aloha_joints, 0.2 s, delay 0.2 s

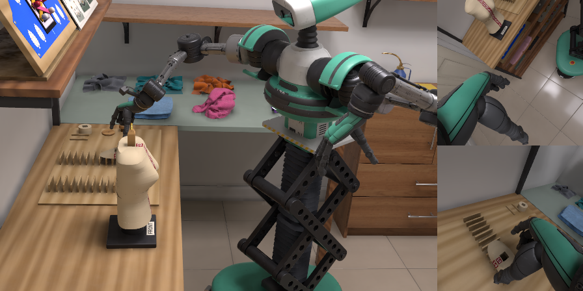R joints 78 68 -89 108 38 -92 140, 508 -401 139, 34 -2 -94, 3 -100 3, 59, tips 15 -4 125, 15 97 125, 6 43 74, -10 40 66, -22 39 60. L joints 69 97 -42 97 108 -101 -43, 338 494 362, -23 27 -93, -60 72 36, 96, tips 15 12 123, 21 -106 124, 4 -106 125, -13 -107 122, -28 -104 102. Torso joints 285. Base. Camera 1272 1248 910, -54 -73 -41, -82 57 6
[1.212, 1.690, -0.725, 1.701, 1.894, -1.770, -0.758, 1.00, 0.015, 0.012, 0.123, 0.021, -0.106, 0.124, 0.004, -0.106, 0.125, -0.013, -0.107, 0.122, -0.028, -0.104, 0.102, 1.365, 1.191, -1.561, 1.888, 0.671, -1.603, 2.440, 0.62, 0.015, -0.004, 0.125, 0.015, 0.097, 0.125, 0.006, 0.043, 0.074, -0.010, 0.040, 0.066, -0.022, 0.039, 0.060, 0.285, 0.000, 0.000, 0.000]

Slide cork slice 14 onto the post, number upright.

[1.212, 1.690, -0.725, 1.701, 1.894, -1.770, -0.758, 1.00, 0.015, 0.012, 0.123, 0.021, -0.106, 0.124, 0.004, -0.106, 0.125, -0.013, -0.107, 0.122, -0.028, -0.104, 0.102, 1.302, 1.065, -1.529, 1.717, 0.733, -1.730, 2.678, 0.61, 0.015, -0.004, 0.125, 0.015, 0.097, 0.125, 0.006, 0.044, 0.074, -0.010, 0.040, 0.066, -0.021, 0.039, 0.060, 0.285, 0.000, 0.000, 0.000]
